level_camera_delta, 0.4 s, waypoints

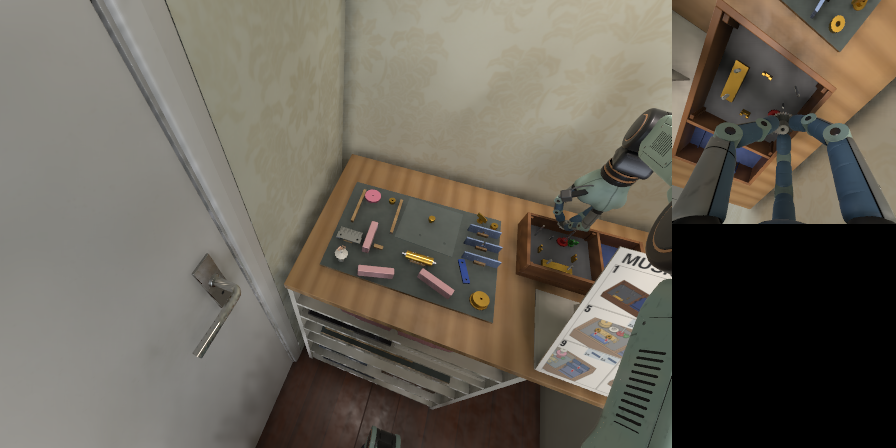R 556 596 429, 0 100 0, 29 0 96, 15, tips 0 -15 146, 13 8 147, -14 8 147. Base. Camera 699, 0 82 58, 100 0 0

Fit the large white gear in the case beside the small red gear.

R500513500500502499485t500508496i488493493m512493493 B500500500
